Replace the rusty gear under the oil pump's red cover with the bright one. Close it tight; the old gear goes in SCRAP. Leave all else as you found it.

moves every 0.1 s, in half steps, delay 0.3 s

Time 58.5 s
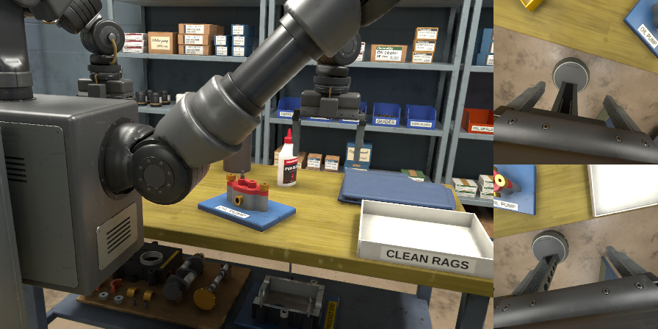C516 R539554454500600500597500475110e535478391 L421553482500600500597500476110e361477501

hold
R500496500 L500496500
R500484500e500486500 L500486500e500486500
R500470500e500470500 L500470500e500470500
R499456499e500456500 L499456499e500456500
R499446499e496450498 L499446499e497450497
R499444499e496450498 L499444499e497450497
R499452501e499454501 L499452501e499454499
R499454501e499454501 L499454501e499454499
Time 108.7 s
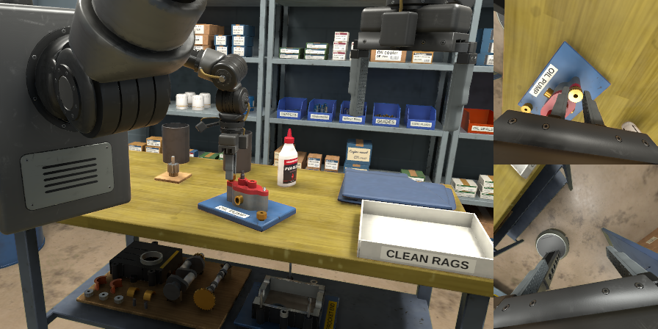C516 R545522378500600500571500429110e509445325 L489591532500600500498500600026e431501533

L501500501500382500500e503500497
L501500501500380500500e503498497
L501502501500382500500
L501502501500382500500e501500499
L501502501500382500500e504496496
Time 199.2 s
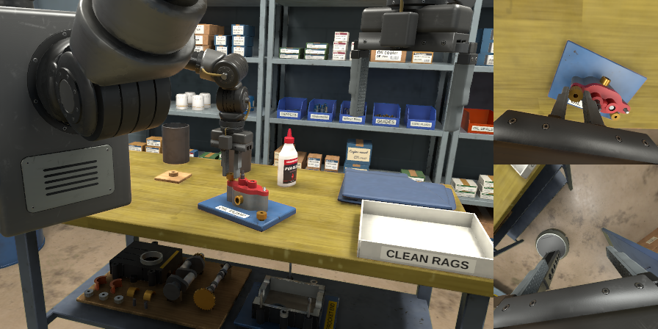C516 R545522378500600500571500429110e509446325 L489591532500600500582500443026e431503534

L499500499500612500500
L499500499500614500500
L500500500500612500500e505470490
L500500500500612500500
L500500500500612500500
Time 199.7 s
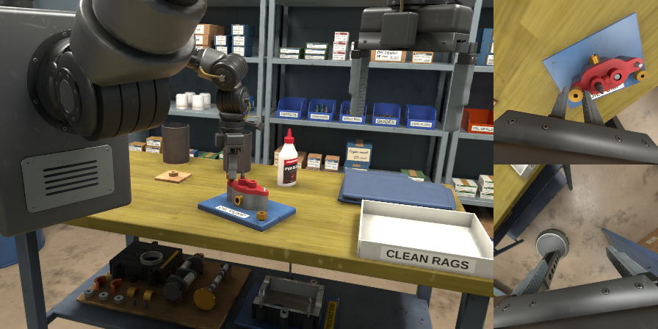C516 R545522378500600500571500429110e509446325 L489591532500600500513500401026e431500533

L500500500500614500500
L499500501500614500500e502490496
L499498501500612500500e500498500
L499498501500612500500e499500501
L499498501500614500500e501498499
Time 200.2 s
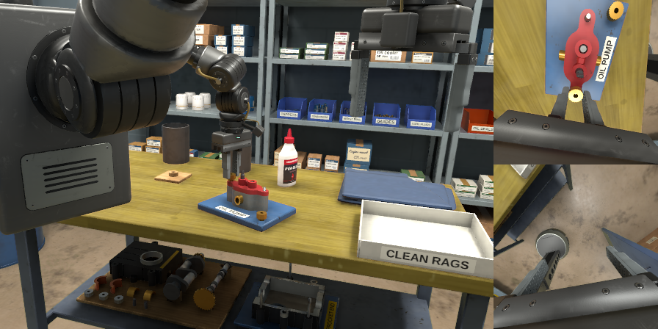C516 R545522378500600500571500429110e509445325 L489591532500600500425500434026e433493530

L500498500500612500500e501500499
L500498500500612500500e501500499
L500498500500612500500e501500499
L500498500500614500500e501498499
L500498500500614500500e501498499
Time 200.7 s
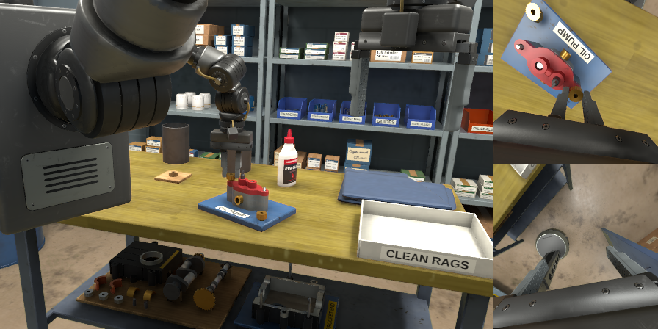C516 R545522378500600500571500429110e509445325 L489591532500600500403500526026e433493530

L500498500500612500500e501500499
L500498500500614500500e501500499
L500498500500614500500e500500500
L500498500500612500500e501498499
L500498500500614500500e501498499
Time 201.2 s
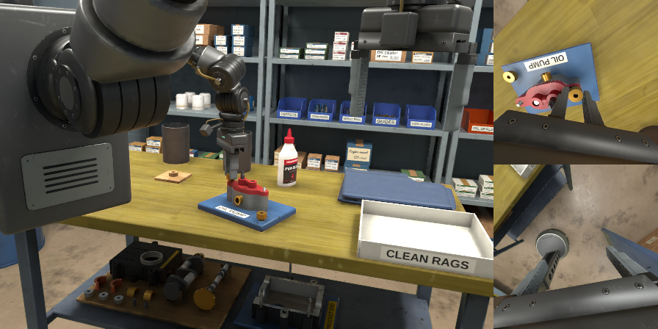C516 R545522378500600500571500429110e509445325 L489591532500600500468500595026e433493530

L500498500500614500500e500500500
L500498500500614500500e500500500
L500498500500614500500e500500500
L500498500500614500500
L500498500500614500500
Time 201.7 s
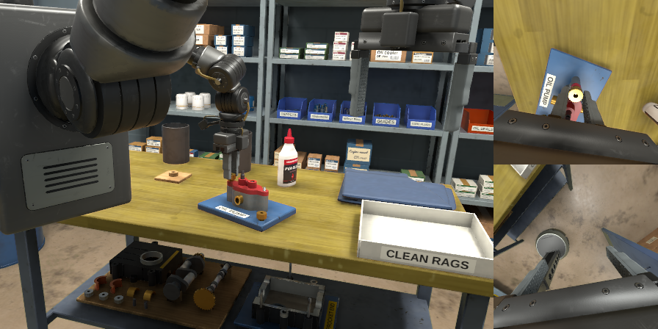C516 R545522378500600500571500429110e509445325 L489591532500600500560500580026e433493530

L500498500500614500500
L500498500500610500500
L500498500500598500500
L500498500500578500500e513466472
L500498500500546500500
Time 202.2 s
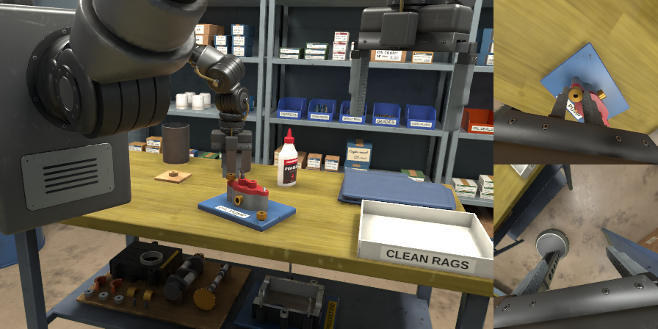C516 R545522378500600500571500429110e509445325 L489591532500600500600500493026e434490528

hold
hold
L500498500500500500500
hold
L500498500500500500510
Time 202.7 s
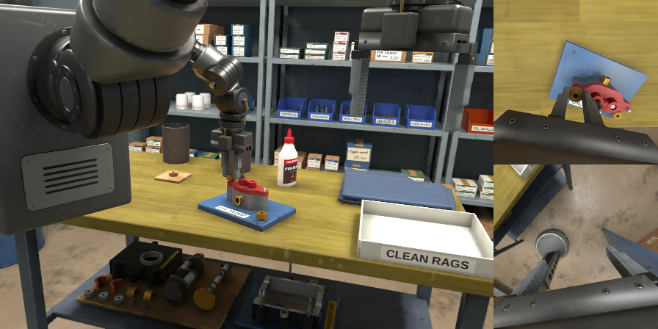C516 R545522378500600500571500429110e509445325 L489591532500600500586500449026e436485524

L500498500500500500504
hold
hold
L499494499500490500500
L499488499500476500500
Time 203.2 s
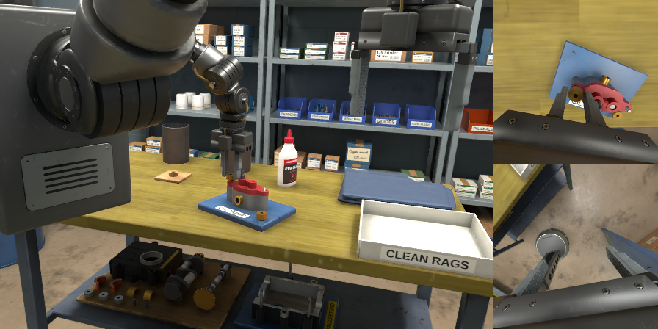C516 R545522378500600500571500429110e509445325 L489591532500600500586500449034e436485524

L499486501500446500500
L499492501500410500500
L500496500500386500500e484540533
L500498500500376500500
L499500501500374500500
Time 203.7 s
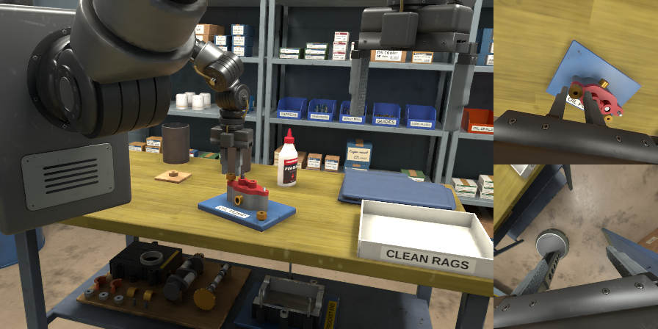C516 R545522378500600500571500429110e509445325 L489589532500600500596500473030e435484524

L499502501500376500500
L500500500500374500500
L500500497500376500500
L499500499500376500500
L499500501500374500500
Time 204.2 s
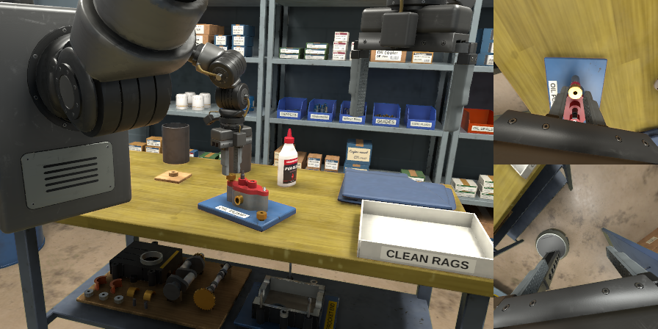C516 R545522378500600500571500429110e509445325 L489588532500600500569500572030e432493531

L500500500500374500500e503512500
L500500500500374500500e503500497
L500500500500376500500e503498497
L500498500500374500500e501498499
L499500499500376500500e501498499
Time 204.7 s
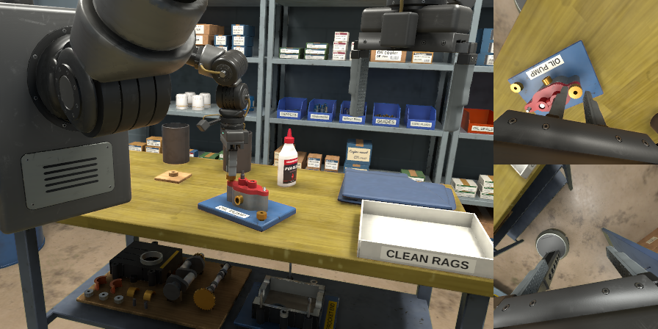C516 R545522378500600500571500429110e509445325 L489589532500600500469500595030e431499533

L500500500500376500500e501500499
L500500500500374500500e500502500
L500500500500374500500e500500500
L499500499500372500500e499500501
L500498500500374500500e500500500
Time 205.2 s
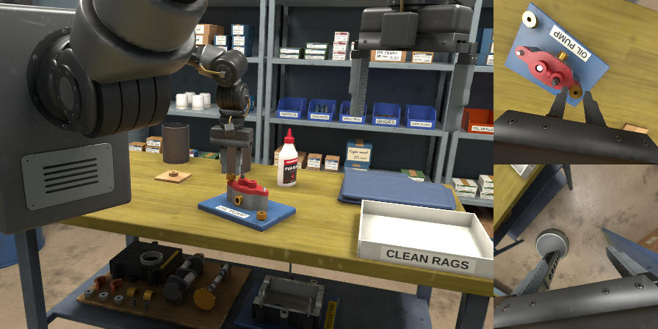C516 R545522378500600500571500429110e509445325 L489588532500600500401500517030e431499533

L500500500500376500500e501498499
L500500500500376500500
L499500501500376500500e500500500
L499500501499376501500e499494499
L500498500500374500500e501500499
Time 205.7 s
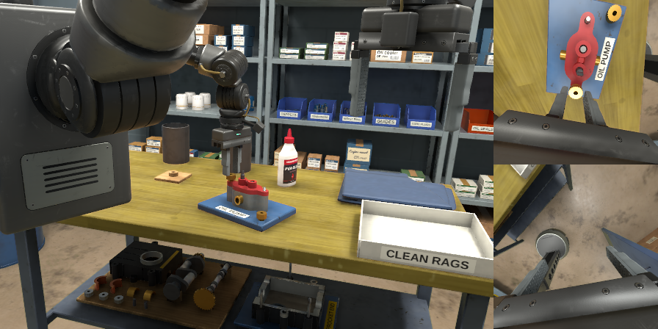C516 R545522378500600500571500429110e509445325 L489588532500600500449500414030e431499533

L499498499500374500500e499500501
L500500500500374500500
L500504500500376500500e497518506
L500508500500392500500
L499514501500424500500
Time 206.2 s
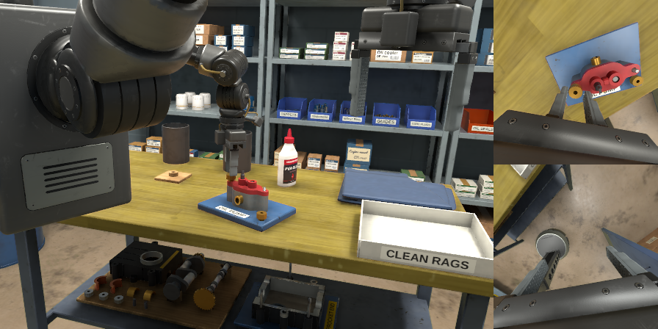C516 R545522378500600500571500429110e509445325 L489588532500600500553500415030e431500533

L499516501500456500500
L500510500500480500500
hold
hold
hold
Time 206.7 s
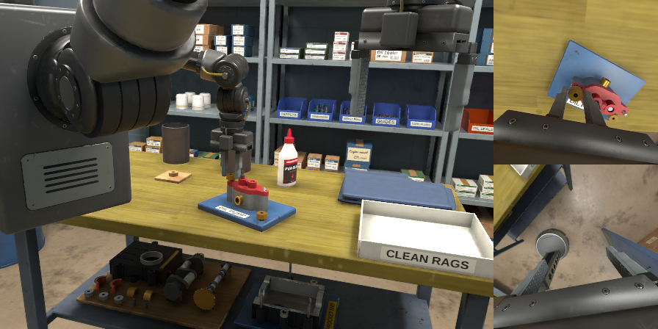C516 R545522378500600500571500429110e509445325 L489591532500600500592500460030e431505534

L497500500500500500470
hold
hold
L500500500
hold
hold
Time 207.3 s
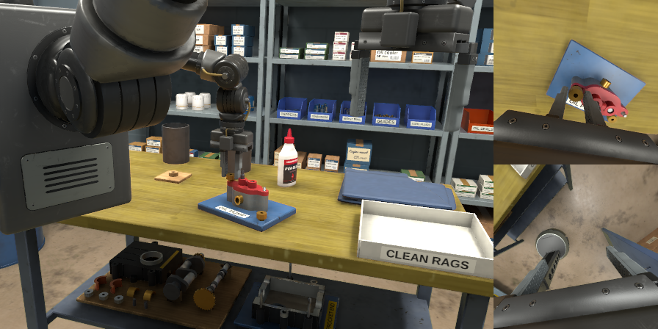C516 R545522378500600500571500429110e509445325 L489591532500600500592500460026e431505534

L500500500500516500500
L500500500500544500500
L500500500500572500500
L500500500500596500500
L500500500500606500500
L500500500500612500500e500470494
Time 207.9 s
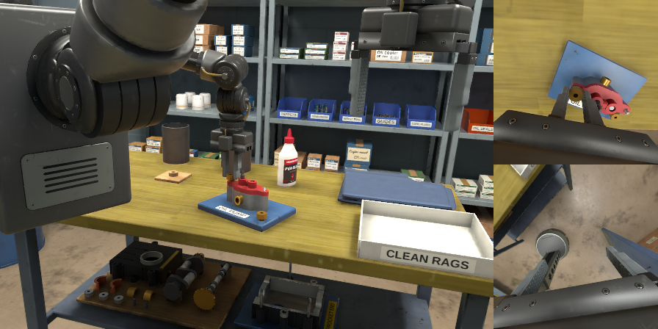C516 R545522378500600500571500429110e509445325 L489591532500600500586500449025e431504534

L500500500500614500500
L500500500500614500500
L500500500500612500500
L500500500500614500500e508474488
L500500500500612500500
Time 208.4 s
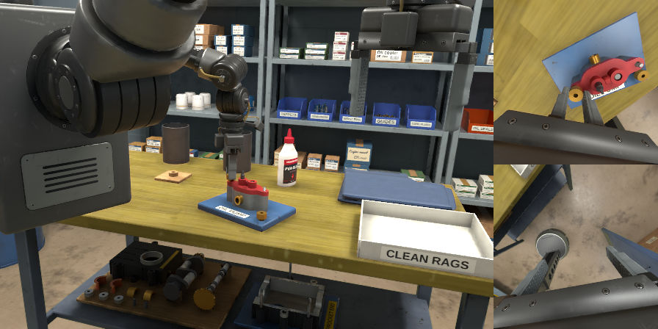C516 R545522378500600500571500429110e509445325 L489591532500600500513500401025e432499532

L500500500500614500500e502482493
L500498500500612500500e503498497
L500498500500614500500e500500500
L500498500500612500500e503500497
L500498500500614500500e503500497
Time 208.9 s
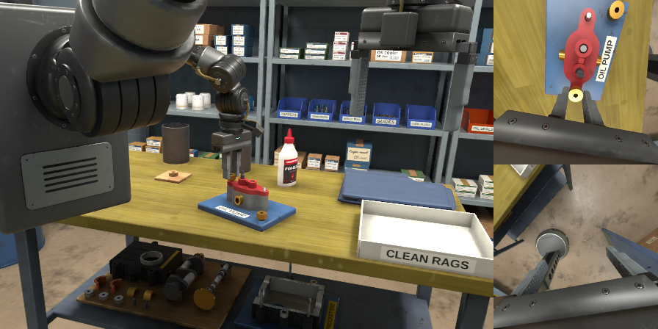C516 R545522378500600500571500429110e509445325 L489591532500600500419500442025e432493530

L500498500500612500500e500500500
L500498500500614500500e501498499
L500498500500612500500e501498499
L500498500500612500500e501500499
L500498500500614500500e501500499
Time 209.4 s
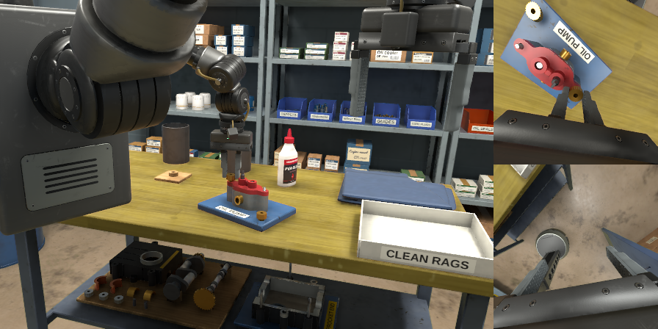C516 R545522378500600500571500429110e509445325 L489591532500600500403500526025e433494530

L500498500500616500500e500500500
L500498500500616500500e500500500
L499498499500618500500e501498499
L497498500500616500500e500498500
L497498500500618500500e499498501
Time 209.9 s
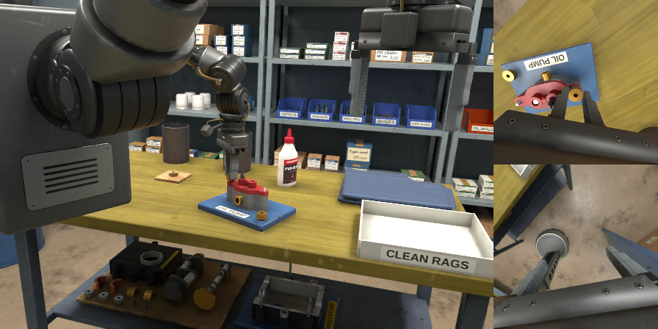C516 R545522378500600500571500429110e509445325 L489591532500600500466500594027e433494530

L499500501500616500500e500500500
L500500500500616500500e501500499
L500500500500618500500
L500500500499618499500
L500500500500614500500
